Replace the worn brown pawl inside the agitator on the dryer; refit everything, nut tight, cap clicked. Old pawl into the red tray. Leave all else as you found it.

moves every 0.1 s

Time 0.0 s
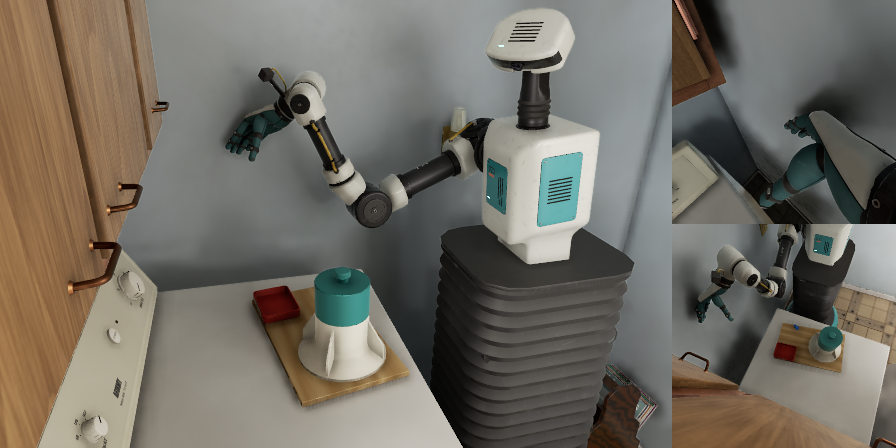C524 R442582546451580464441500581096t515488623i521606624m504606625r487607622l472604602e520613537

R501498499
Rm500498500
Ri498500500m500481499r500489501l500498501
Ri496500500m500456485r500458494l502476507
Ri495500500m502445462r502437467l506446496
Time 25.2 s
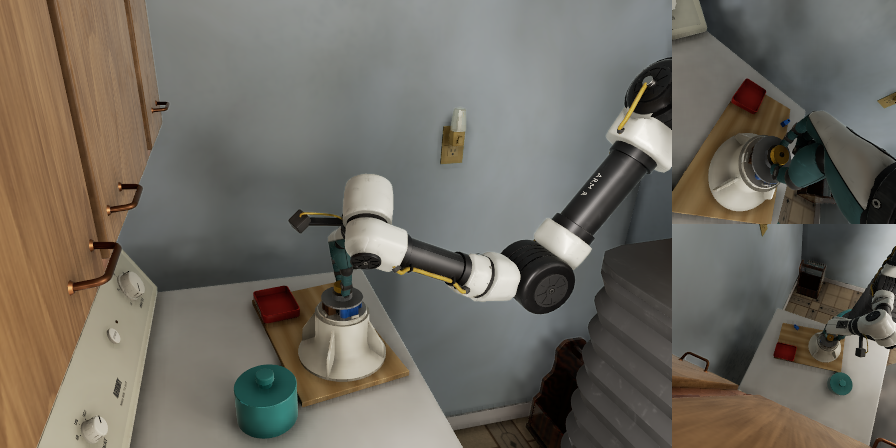C524 R503616447501600500477500597015t515526625i515568626m506544574r490540566l479539559e581601428

Rt500505500i500499499
Rt500503499i500494498
Rt501509497i502486496m500500498r500500498l500500499
Rt502516495i503479494m500500497r500500497l500500497
Rt501519494i503477493m500500497l501500497
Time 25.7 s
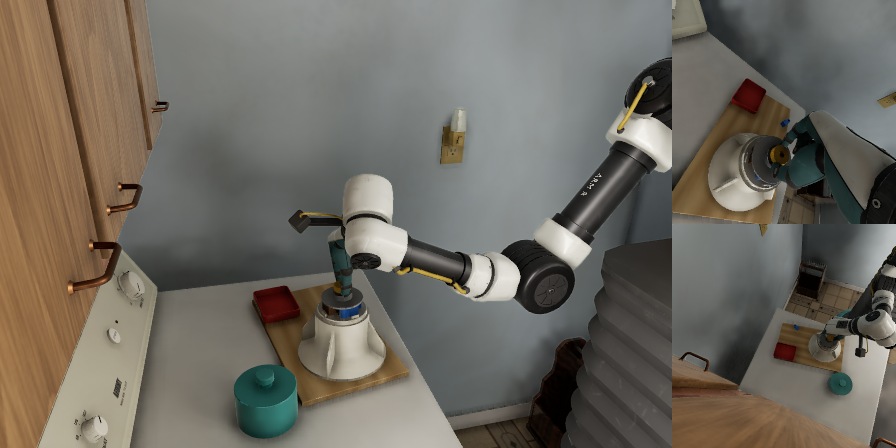C524 R503617447501600500477500597012t515528624i515567625m506544573r490540565l479539559e581601428

Rt502519494i503479493m500500497r500500497
Rm500500497r500500497l501501498
Rm500500497l500500498
Rm500500497r500500497l500500498
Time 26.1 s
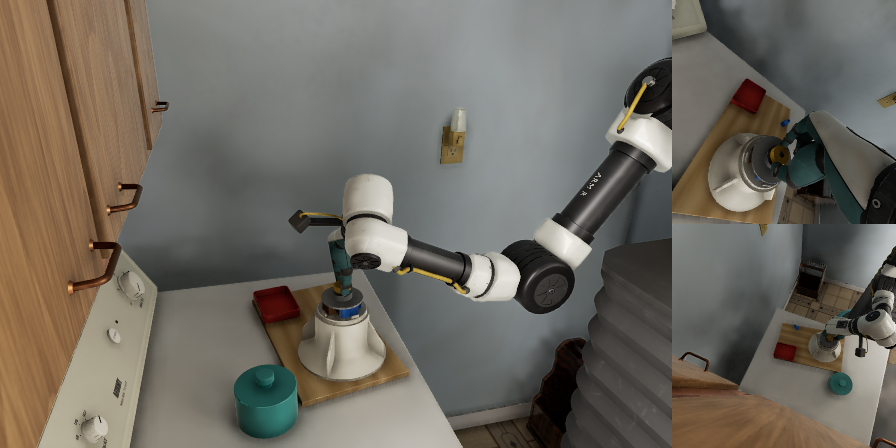C524 R503616448501600500477500597012t515528624i516566625m506544569r490540561l479540555e581601428

Rm500500497l500500498
R501498499m500500497r500501497l500501498
R501499499500499500500
R501499499500496500500m500501497l500501498
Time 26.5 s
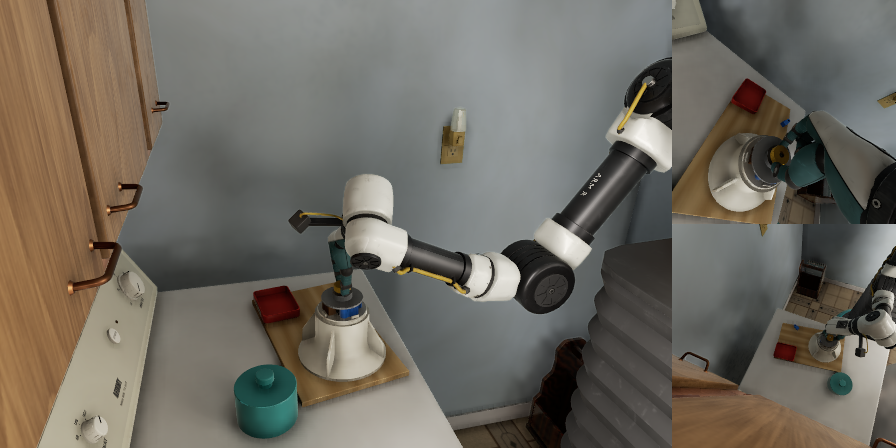C524 R503617448501600500477500597012t515528624i516566625m507544565r491541558l479541553e581601428

R501499499501491500500r499501499
R501500499500486500500
R502499499500483501500
R502499499500481500500t501518494r500501499l500501499
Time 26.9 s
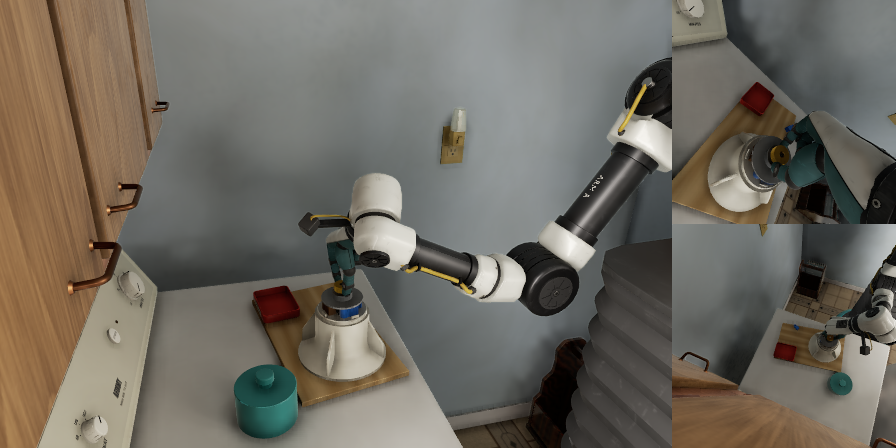C524 R503617448501600500464500593012t515528624i515566625m507545563r490542557l478541551e584604430

R502499499500480500500
R501498499500479500500
R501498499500479500500
R502498499500481500500
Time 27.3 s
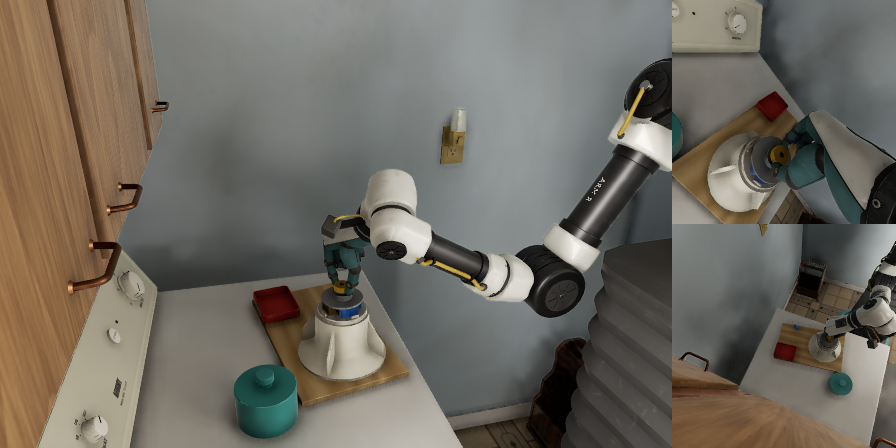C524 R503617448501600501437500578012t515528624i516566625m507545563r490542556l478542551e588606433

R502497499500488500500
hold
hold
hold
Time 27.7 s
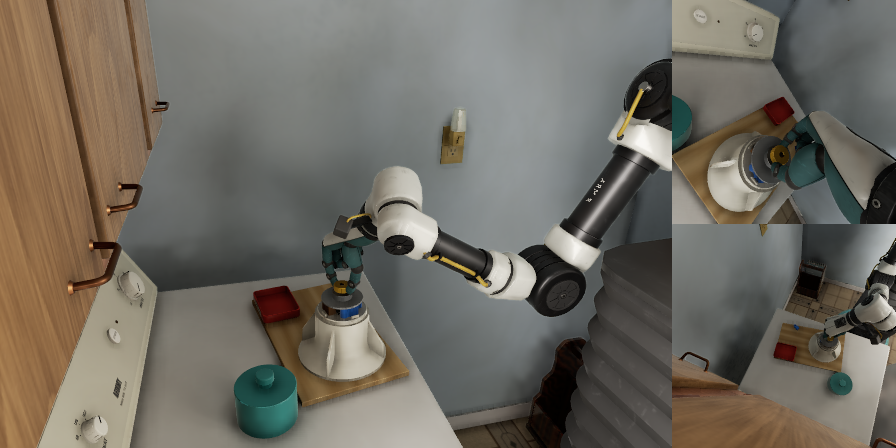C524 R503616448501600501429500571012t515528624i516566625m507545563r490542556l478542551e590607435

R502498499500488500500t501517495i502481494r500501500
R502498499500475500500t501515496i502482495
R502498499500462500500t501514496i503483495
R502498500500454500500i503484495
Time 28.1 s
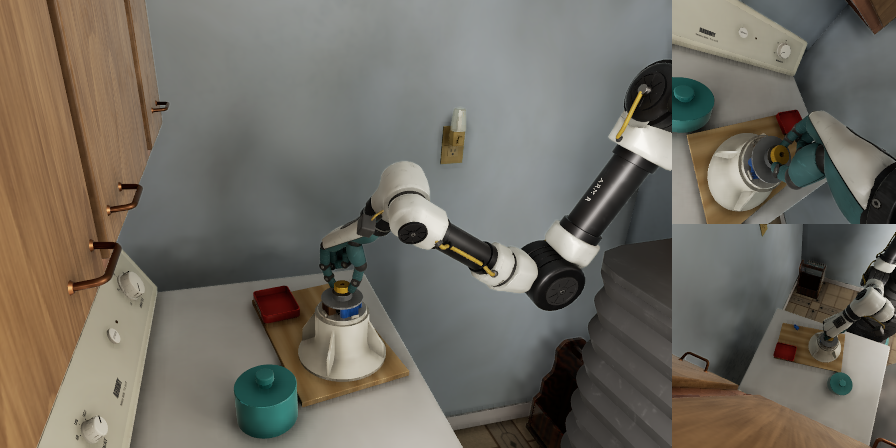C524 R503616448501600501412500548012t515528624i515566626m507545563r490543556l478542550e593609442

R502498500500449500500t500513497
R502498500500447500500i502484496
R502498499499447500500t500512497
R503498500499448500500i502485496
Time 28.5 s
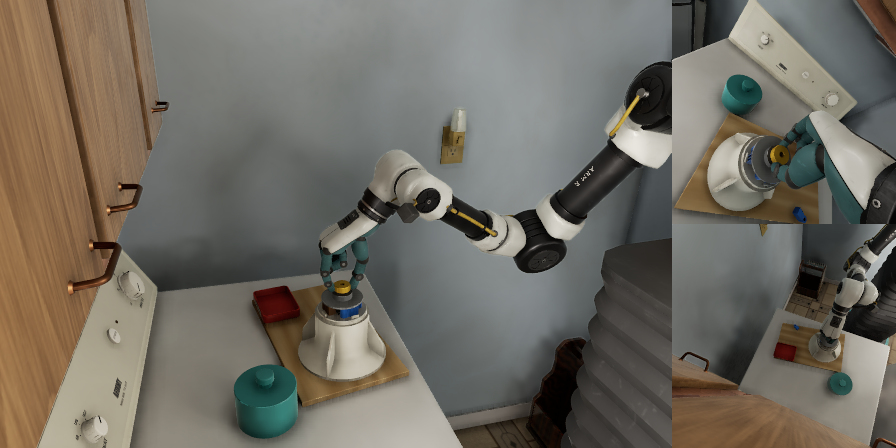C524 R503616448500600502404500470012t515528624i515567626m507545563r490543556l478542550e595605468

R503498500499449499500
R502499500500449499500
R502499500500448499500t501511497
R502498501499448500500
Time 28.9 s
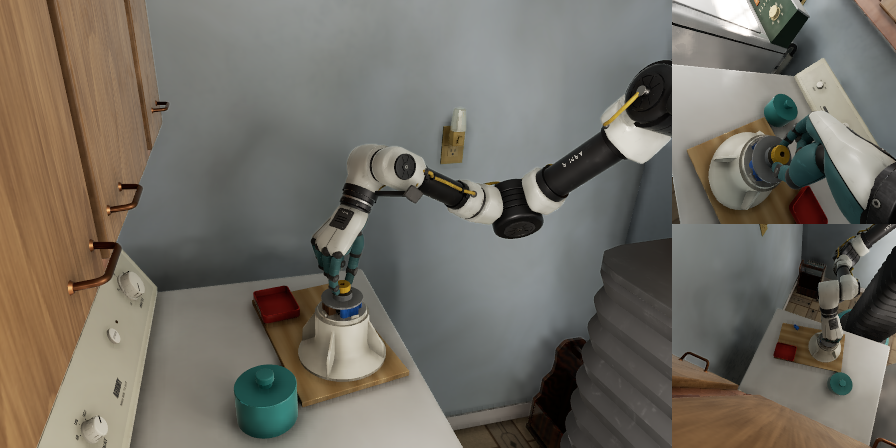C524 R503616448499600502446501416012t514529624i515567626m507545563r490543556l478542550e589594482

R501498501499448500500
R501498501500450499500
R501498501500459499500
R502498501500470499500
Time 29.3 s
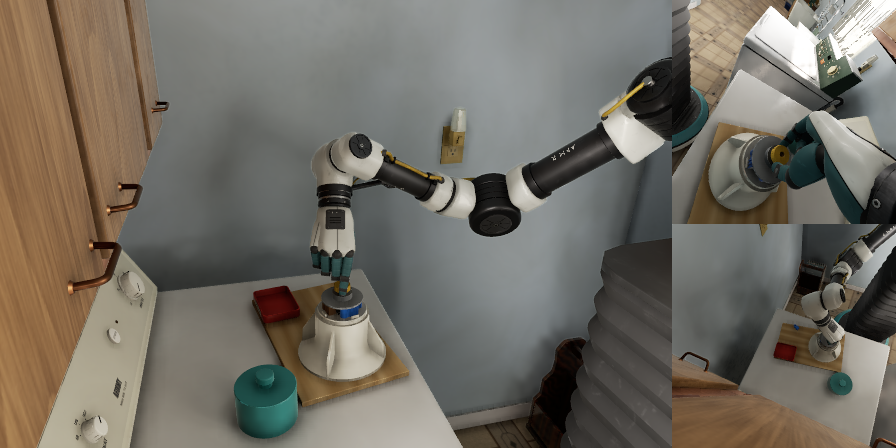C524 R503616448499600501500501400012t514529624i515567626m507545563r490543556l478542550e576589475

R502498501500484500500
hold
hold
hold
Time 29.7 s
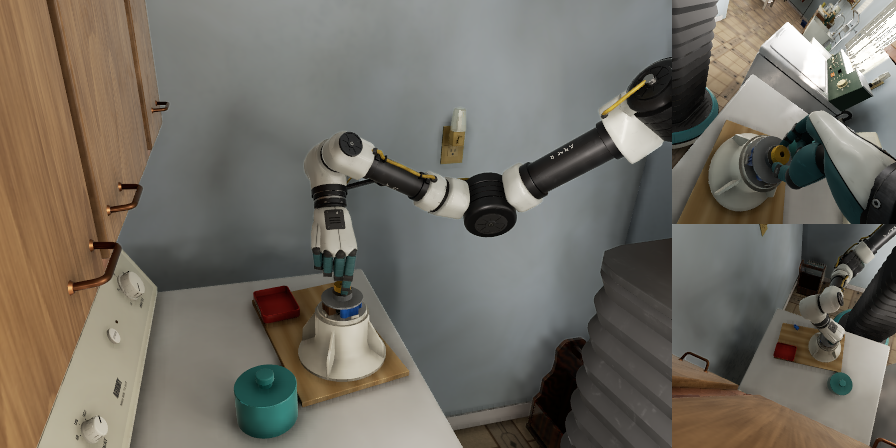C524 R503616448499600500515500401012t514529624i515567626m507545563r490543556l478542550e573588472

R501498499500500500500
Rt503511497
hold
R502498500
R502498499500500500500
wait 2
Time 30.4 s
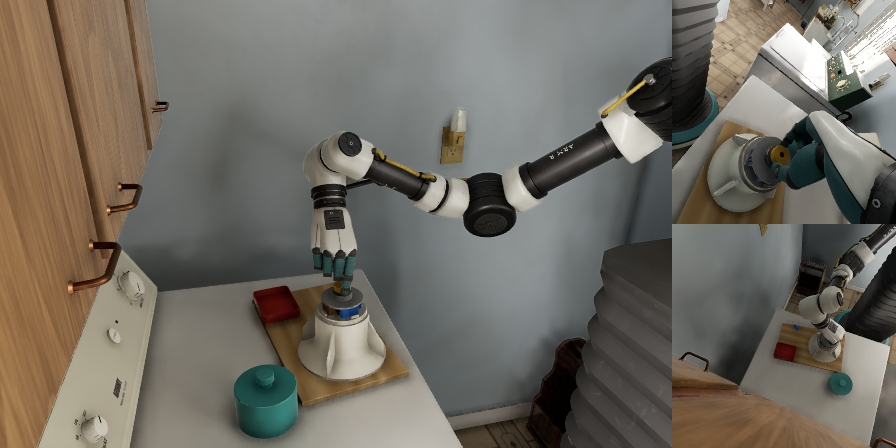C524 R503616448499600499515499401013t515528624i516566626m507545563r490543556l478542550e572587472

hold
R502498500501501500500t502509498i501490497
R502499501501503500500t500502499i500497499
R502499501501504500500t500499500i500501500
R502498501501506500500t500496500i500503500
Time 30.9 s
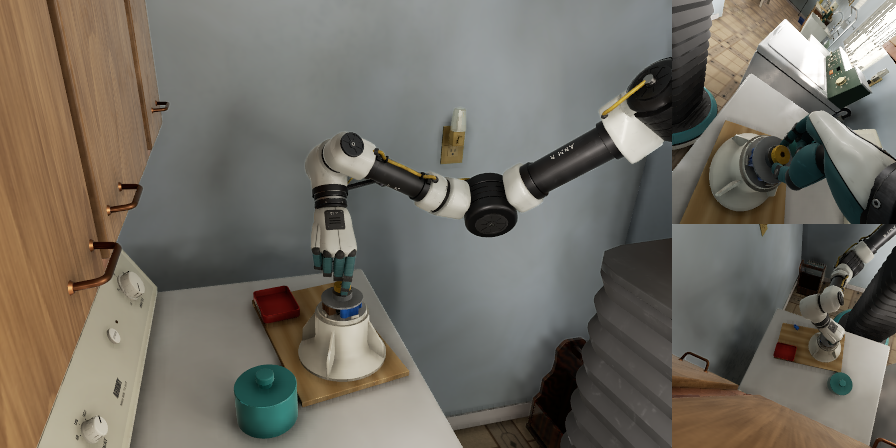C524 R503616448499600500511500401015t514527624i515569626m507545563r490543556l478542550e573588472

R501498500500515500500t501494500i501505500m500500501
R501498500500526500500t501494500i501506499m500499505r500500503l500499501
R501499499500539501500m500498507r500499504l501498505
R501498498500549501500i499501500m500499507r500496505l501497505
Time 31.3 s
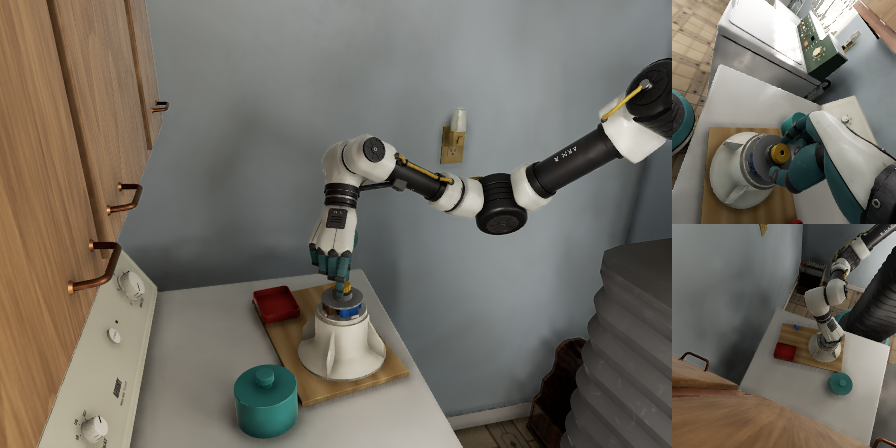C524 R503616449500600501480501402023t515521624i516574625m507544567r490543559l478541552e580590479

R502498498500554501500m500500506r500498506l501498506
R502498497499555501500r500500504
R501498497499555501500m500500503r500501503l500500503
R500498497499555500500r500500502
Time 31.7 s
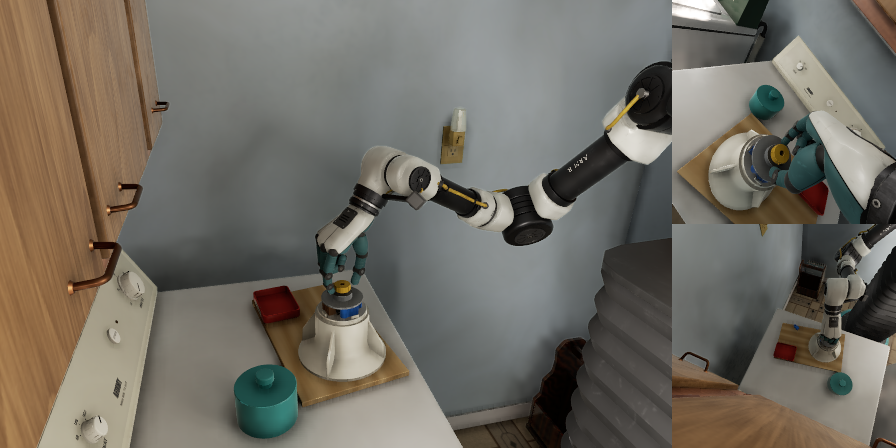C524 R503616448500600501419500441023t515521624i515574625m507543573r490541564l479539558e593597481

R499499498500555500500l500500501
R500499499500556500500l500500501
R500499499501556500500
R501499498501555499500
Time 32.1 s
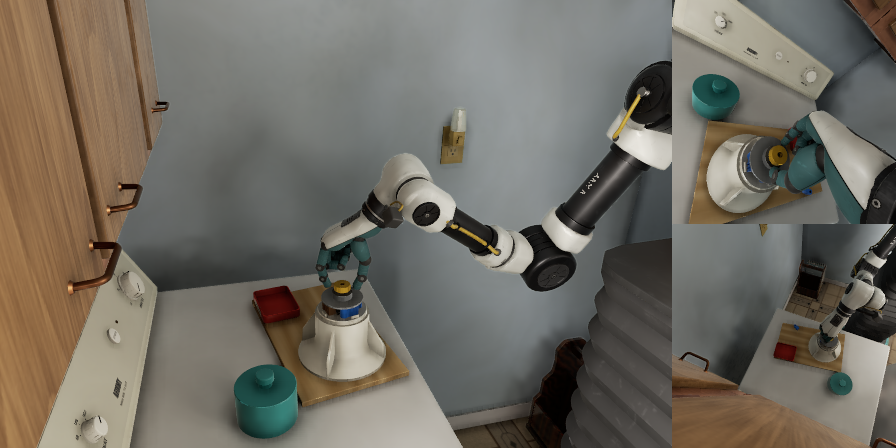C524 R503616448499600500402499522023t515521624i515574625m507543574r490541566l478539560e595608457

R501500497501555499500
R501499498500555499500
R501499498500555499500
R501499498501553499500
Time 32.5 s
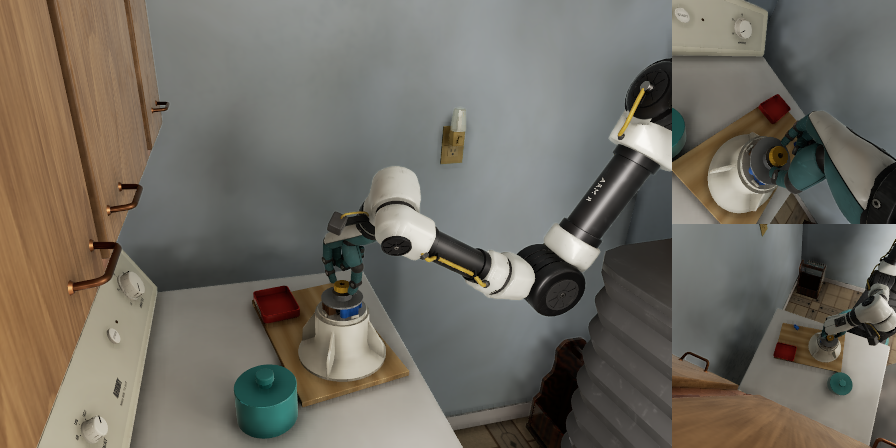C524 R503616448499600499443500582023t515521624i515574625m507543574r490541566l478539560e589607435

R501499497501544499500
R501498497501531499500
R501498498500516500500
R501498499500506500500
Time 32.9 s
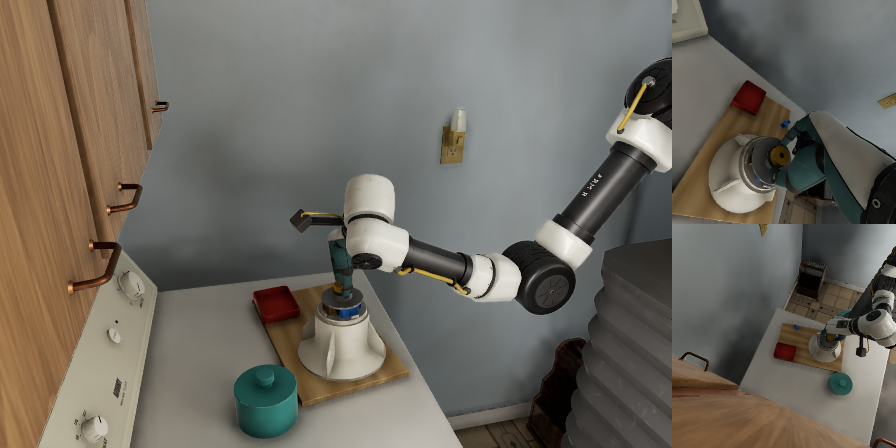C524 R502616448499600500477499597023t515521624i515574625m507543574r490541566l478539560e581602428

hold
hold
Rt500504501i500495500
hold
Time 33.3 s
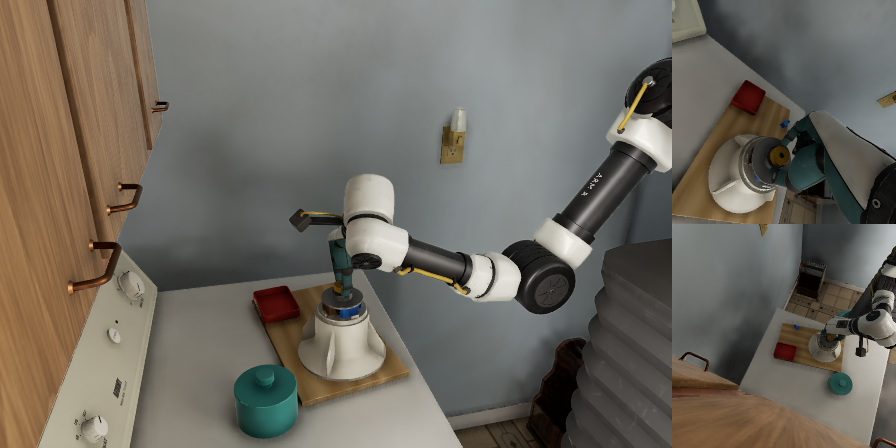C524 R502616448500600500478499597020t515522624i515571626m507543574r490541566l478539560e581602428

Rt500504500i500495500
Rt500506500i500494500
hold
Rt499505500i500494500
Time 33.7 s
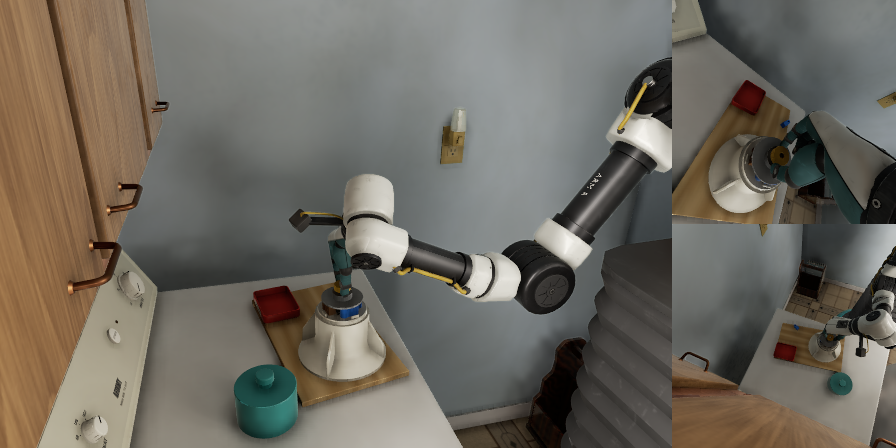C524 R502616448500600500478500597014t515526625i515567626m507543574r490541566l478539560e581602428

Rt500504499i501495499
Rt501509497i502490497m500500497r500500498l501501498
R502499499500498500500t501513496i502486496r500500497
R502499499500487500500m500500497l501500497
R502498499500474500500t501514496i502486496m500500497r500500497l500500498
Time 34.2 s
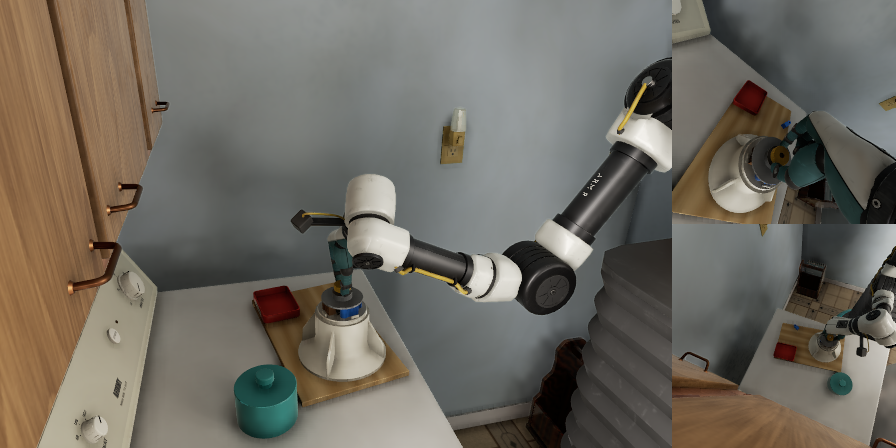C524 R502616448500600500472500596012t516528624i515566626m507543571r490541563l479540557e582602429

R502498499500460500500m500500497r500500497l500500498
R502498499500451500500m500500497l500500498
R501498499499445500500t500513497m500500497r500500497l501501498
R501498499499445500500
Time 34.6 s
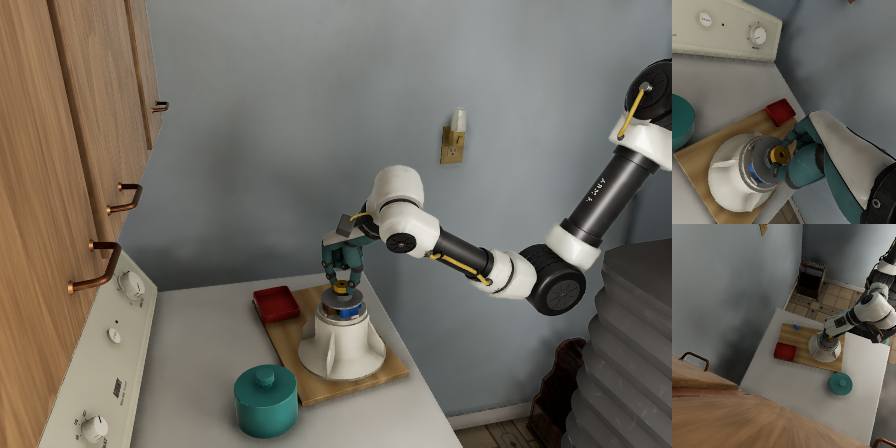C524 R503616448500600500427500569012t516528624i515566626m507543568r490540560l479540555e591608439

R502498499499446501500m500500497r500501497l500501498
R502498499500446501500
R502498498500446500500
R502498498499446500500m500501498r499501498l500501498
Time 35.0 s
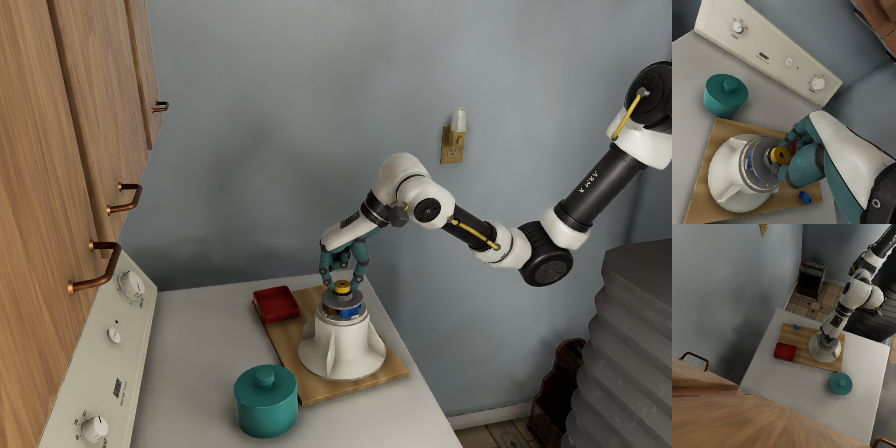C524 R503616447500600500400500492012t515528624i515566626m507543565r491541557l479541553e595606463

R502499499499446499500
R502499499499446499500
R502498499499445499500
R502498499498445499500
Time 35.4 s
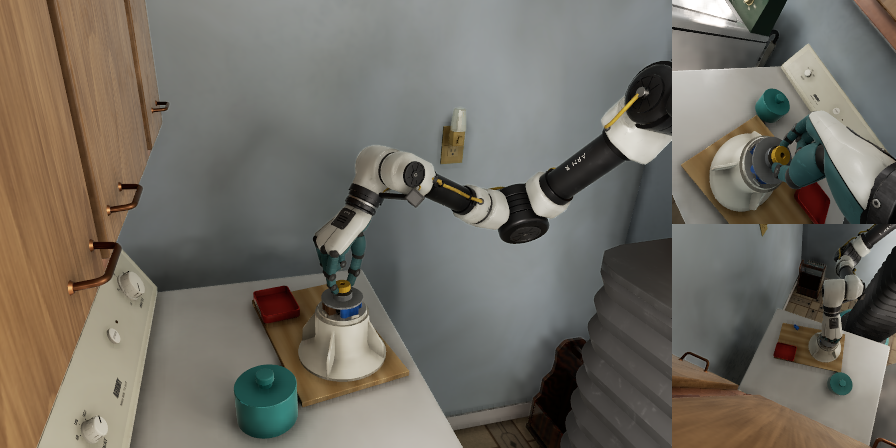C524 R503616447501600501432501427012t514528624i515566626m507544563r490542556l478542551e590595482

R501498500498445499500t504513497m500501500r500501500
R501498500499445500500
R501498499499453500500
R502498499499466500500
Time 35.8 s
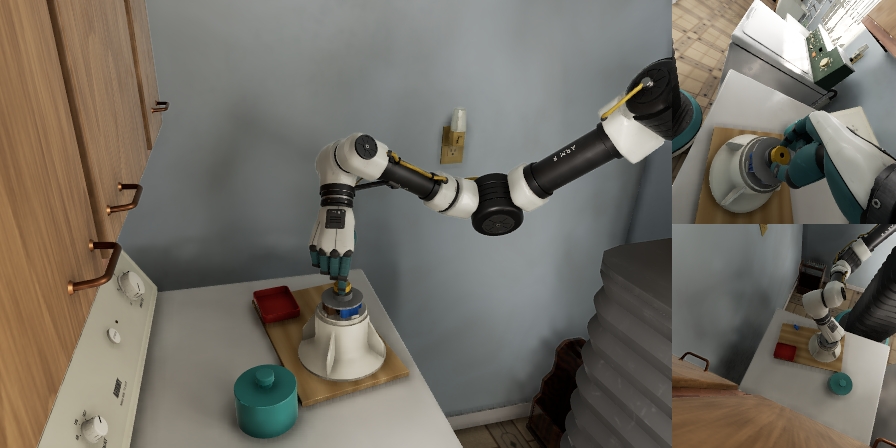C524 R503616448501600500490500401013t515528624i515566626m507545563r490543556l478542551e576589475

R502498499500481500500
R503498499500492500500
hold
hold
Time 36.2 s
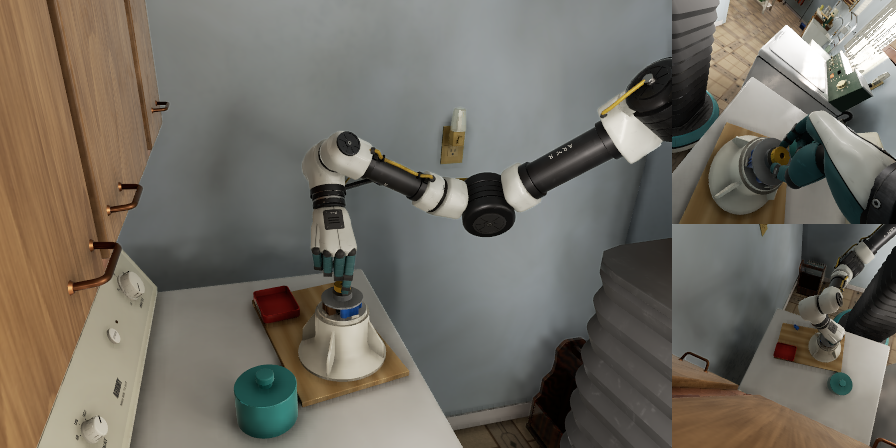C524 R503616447501600499515498401013t515527625i515565625m507545563r490543556l478542551e572587472

hold
R502498499500500500500
hold
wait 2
R502498499501502500500t501510498i501491498
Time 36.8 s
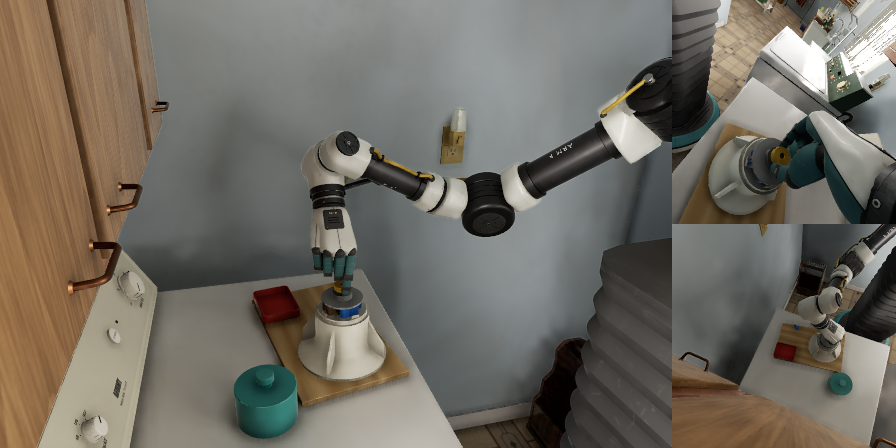C524 R503616447501600498515498401013t515527625i515565625m507545563r490543556l478542551e572587471

R502499499501503500500t500503499i500497499
R502499499501504500500t500499500i500501500
R502499499501506500500t501497500i501503500
R501499500501516500500t501495500i500506500
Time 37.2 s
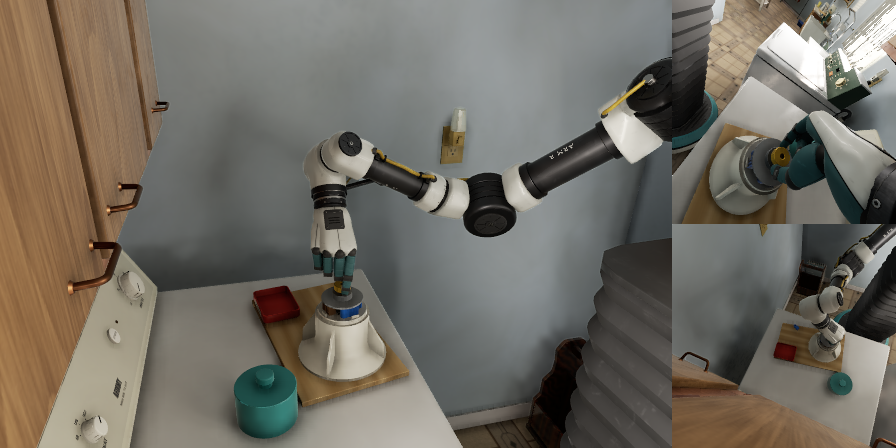C524 R503616447502600499512499401016t514525625i515567625m507545563r490543556l478542551e573588472

R501498500501527501500t501494500i500507500m500499505r500497503l500499501
R501498501501540501500t500496500m500498507r500498506l501498505
R501498500500549501500t500499500i500502500m500498508r500499505l500499504
R501499499500554500500m499500506r500500503l500499503
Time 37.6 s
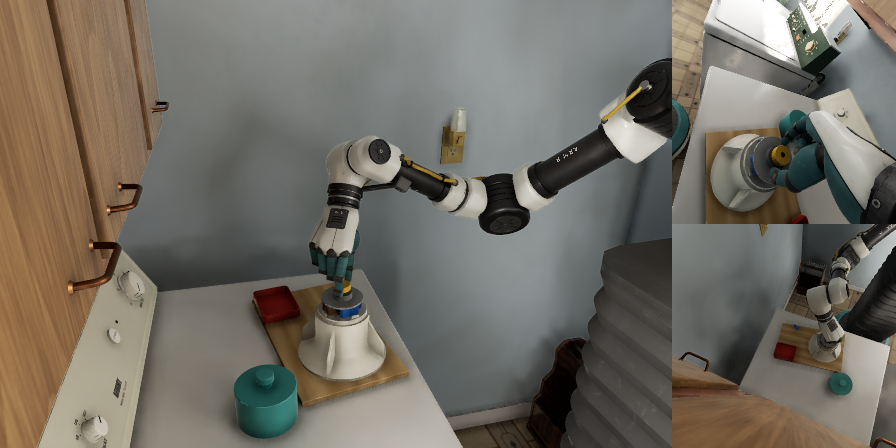C524 R503616448501600500463501407024t515519625i515574626m507543570r490540561l479540555e584591481

R501498498500555501500r500500502l500499504
R501498497500555501500m500500502r500500502
R500498497500555501500r500500502
R500499498500555500500m500500501r500500502l501500502
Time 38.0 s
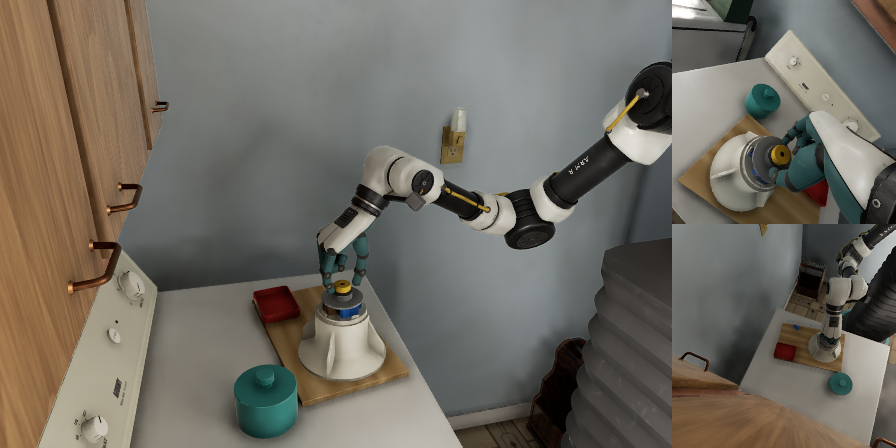C524 R503616448500600499410500457024t515520625i515574626m506543574r490540563l478539558e595600477

R500499499501554500500r500500502
R500499499501554499500r500500502
R501499499501554499500
R501499498501555499500
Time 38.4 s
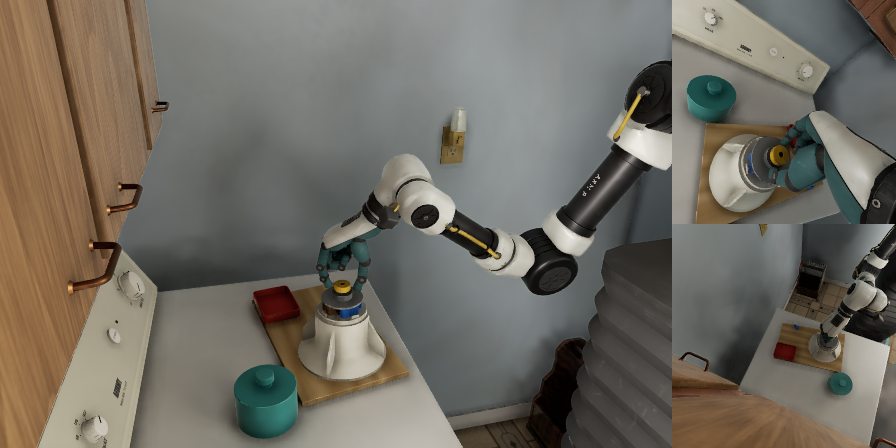C524 R503616448500600499402500520024t515520625i515574626m506543574r490540566l479539560e594609451

R501499498501556498500
R501499498501555498500
R500499498501553498500
R501499498501544499500
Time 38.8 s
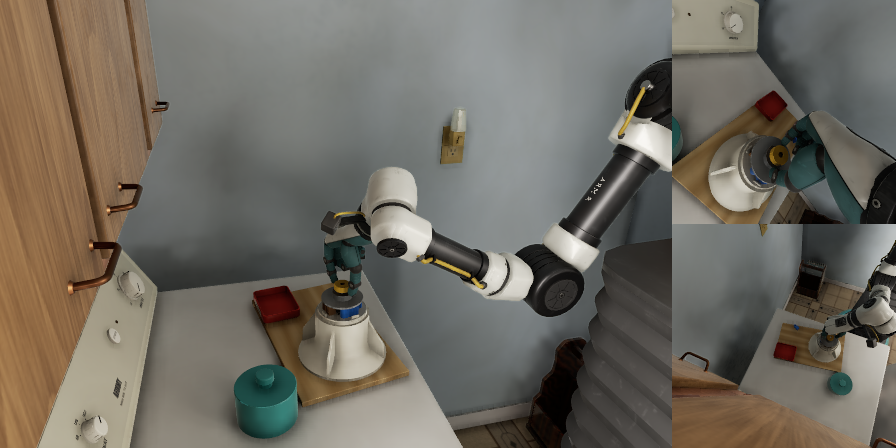C524 R503616448500600499449501586024t515520625i515574626m506543574r490540566l479539560e586605432

R501498498501532499500
R502498499501518499500
hold
hold
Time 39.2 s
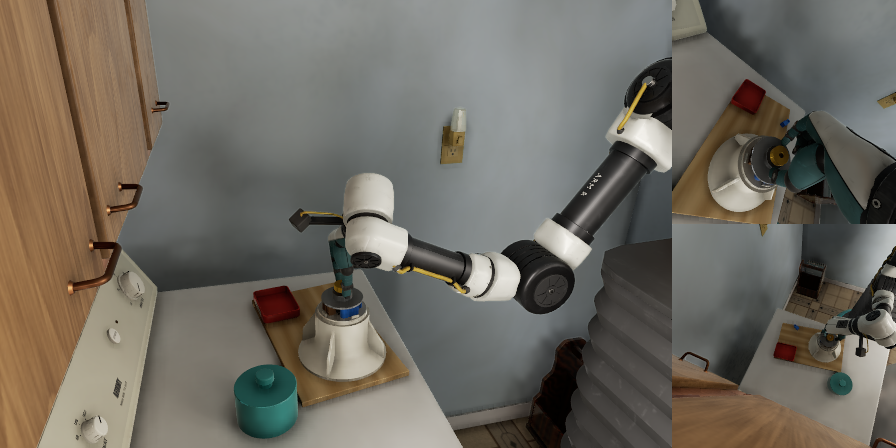C524 R503616448501600500478500597024t515520625i515574626m506543574r490540566l479539560e581601429

R501499499500500500500
hold
hold
Rt500506500i500495500
hold
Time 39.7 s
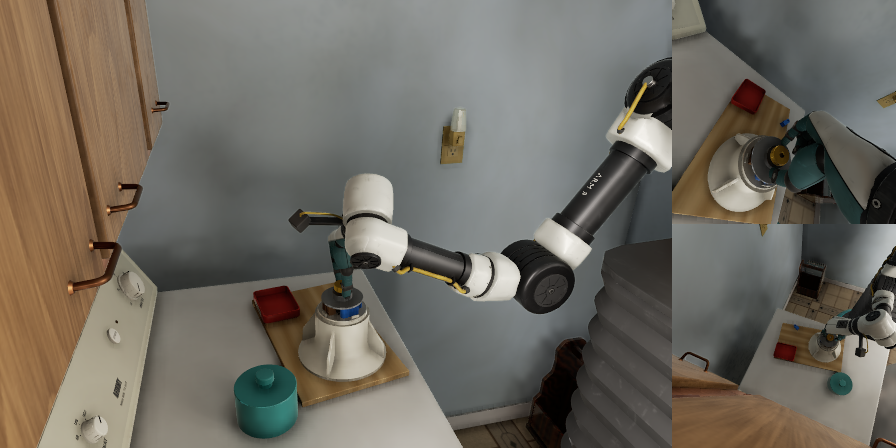C524 R503616448501600500478500597022t515521625i515573626m506543574r490540566l479539560e581601428

Rt500506500i500495500
Rt500505500i500494500
Rt500505500
Rt500502499i500498499
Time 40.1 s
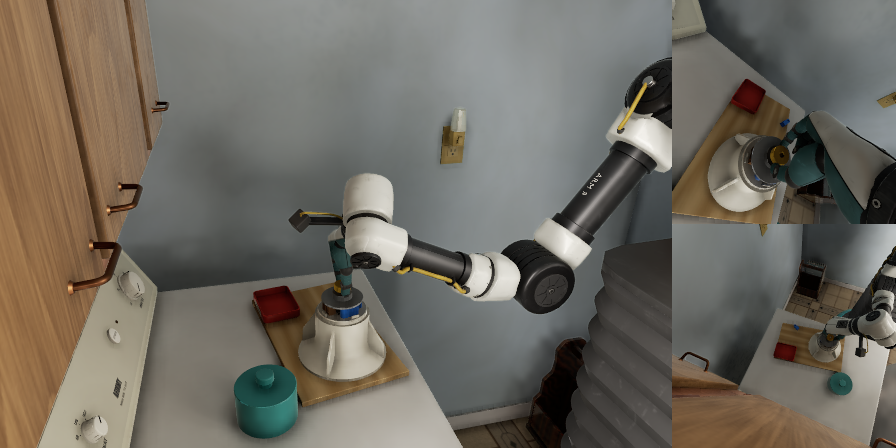C524 R503616448501600500478500597014t515527625i515568626m506543574r490540566l479539560e581601428

Rt500506498i500494498m500500499r500500499l500500499
Rt500511497i501489497m500500497r500500497l500500497
Rt501514496i502487496
Rm500500497r500500497l501500497
R501498499500494500500i502488497m500500497r500500497l501501497
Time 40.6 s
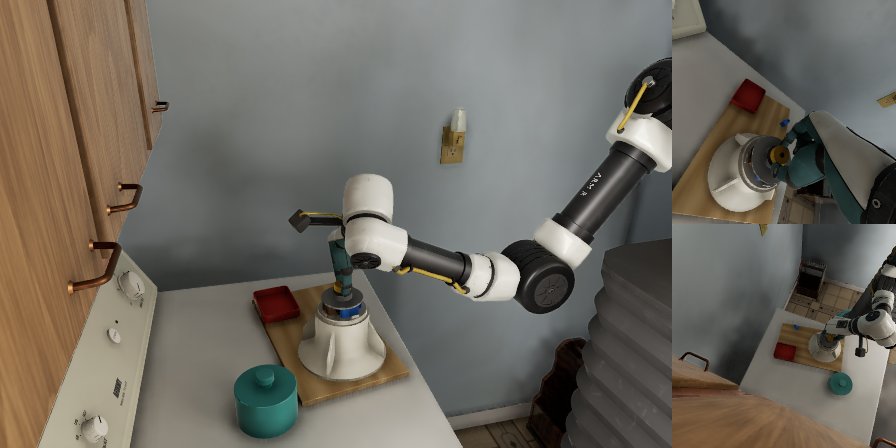C524 R503616448501600500478500597012t515528624i515566625m506544571r490540563l479539557e581601428

R501498499500482500500m500500497
R501498499500468500500m500500497r500500497l500500498
R501498500500456501500i501487497m500500497l500500498
R501498500500448501500m500500497r500501497l500500498
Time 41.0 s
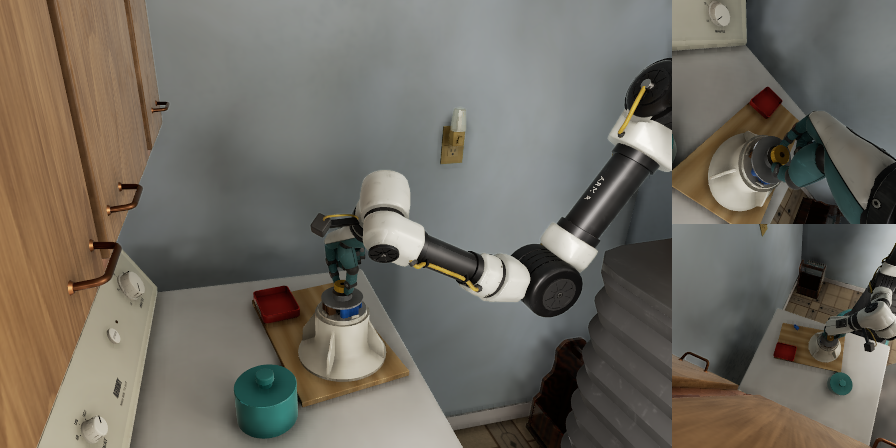C524 R503616448501600500443501582012t515528624i515567625m506544567r490540559l479540554e587606433

R501498500500444501500
R501498500500444500500m500500497l500501498
R500498499500445500500
R500498499500445500500t500513497m500501498r499501499
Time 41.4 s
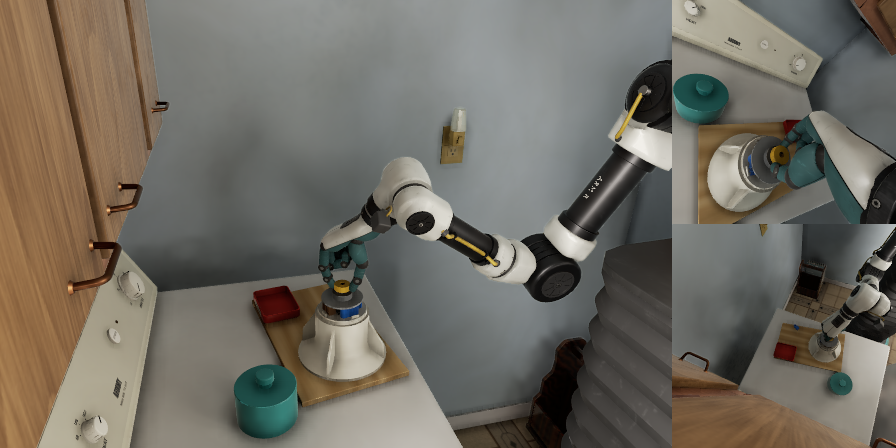C524 R503616448500600501404500530012t516528624i515566625m506544564r490541557l479540552e594609452

R500498499499445500500
R500498499499446500500
R501498499499446500500r500501499l500501499
R500498499499446499500
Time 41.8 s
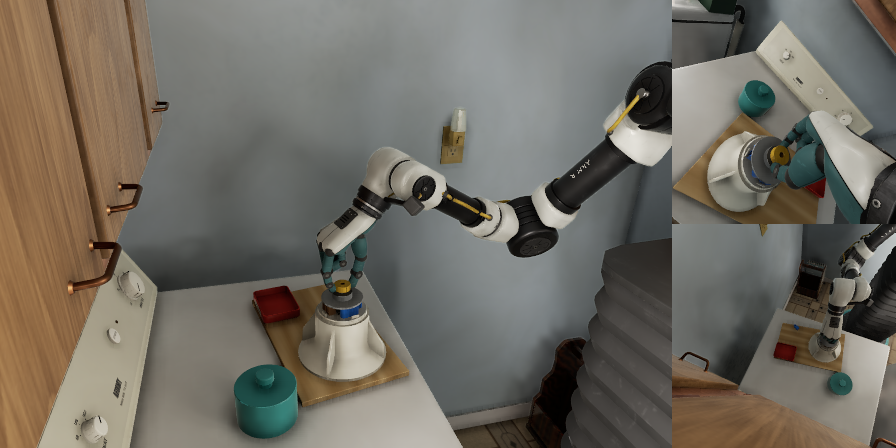C524 R502616448500600501410500456013t515527624i515566625m506545563r490542557l478541551e594599478

R500498499499445499500
R500498499499444500500
R500498499499444500500
R500498498499449500500
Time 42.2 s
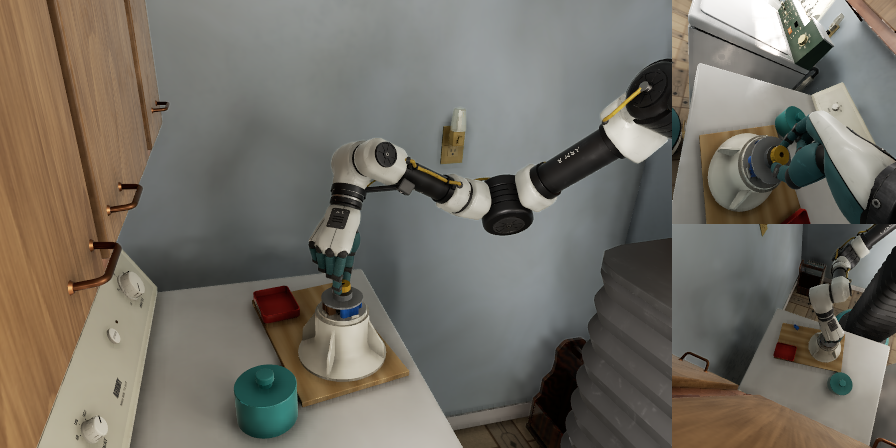C524 R502616448499600500473500404013t515527624i515566625m506545563r490543556l478542550e582591479

R500498498500460500500
R501498498500473500500
R501498499500486500500
R501498499
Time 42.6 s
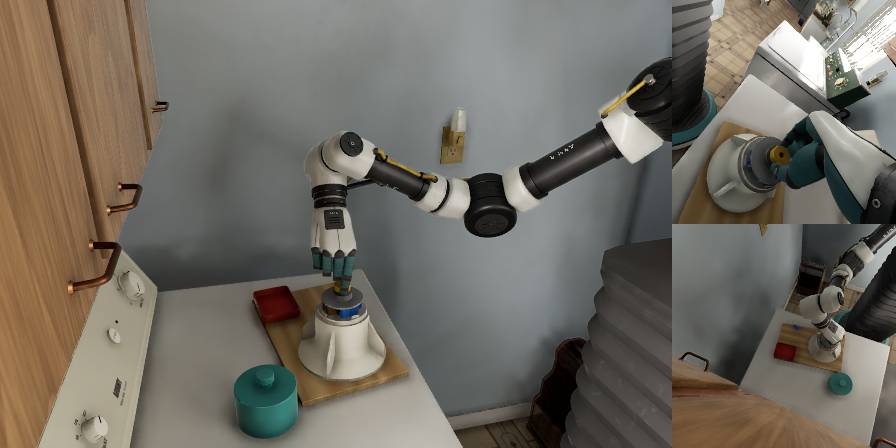C524 R502616447499600499513500401013t516527625i515566625m506545563r490543556l478542550e572588472

hold
hold
R501498499501501499500t499508498i501493498
R501498499501502500500t500501500i500499500
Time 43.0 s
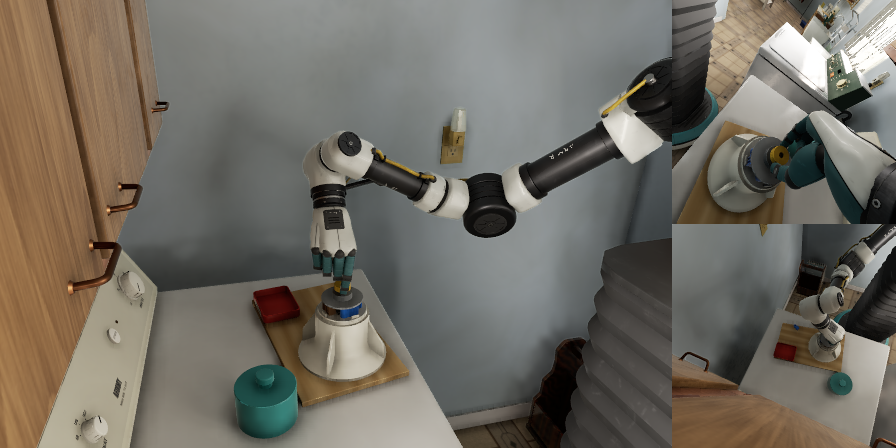C524 R502616447500600500514500401014t515527625i515566625m506545563r490543556l478542550e572587471

R501498499500503500500t500498500i500502500
R501498499500505500500t500497500i500504500
R501499499500515500500t500494500i500507500m500500502r500499502l500499501
R501499499500527500500t500494500m500499506r500497503l501497503
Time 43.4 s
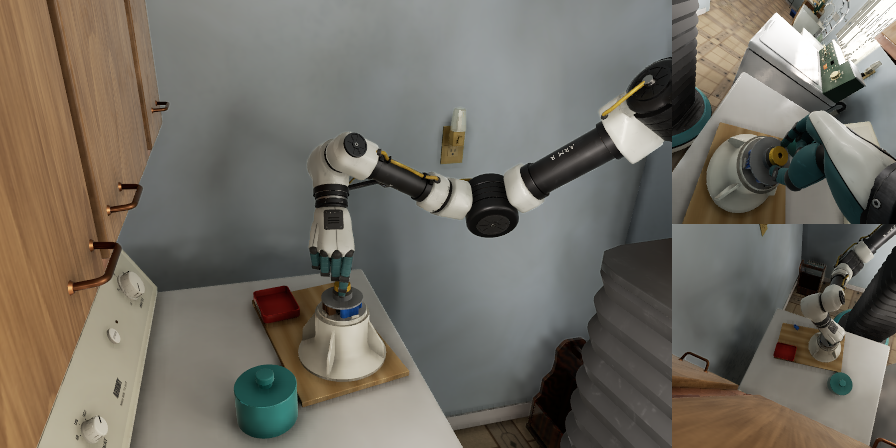C524 R502616447500600500505500400020t515523625i515570625m506545563r490542556l478542551e574588473

R502498500500540500500t500497500r500498506l500499504
R502498500500549500500m500500506l500499503
R502498499500553500500m500500506r500500503l501500505
R502498498500555501500r500500502l501499504
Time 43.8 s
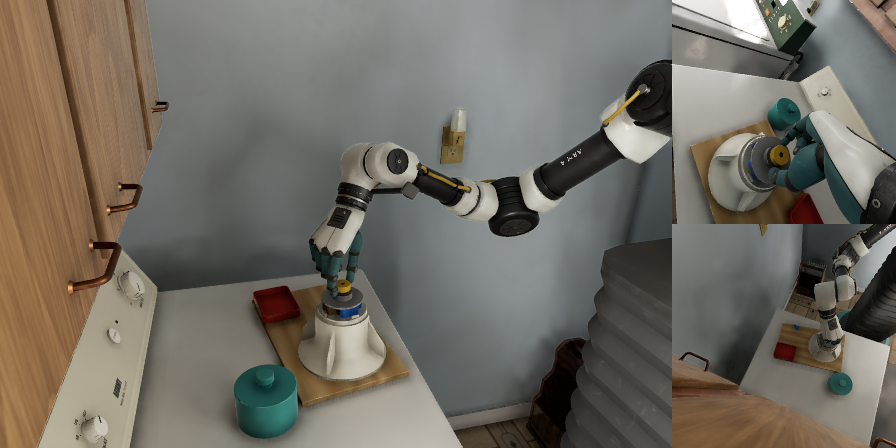C524 R502616448500600500446501416024t515520625i515574626m506544571r490540562l478539555e587593482

R501498498500555501500r500500502l501500504
R501499498500555500500m500500501r500500502l500500502
R500499498500556500500m500500501r500500502
R500499499500555500500r500500502
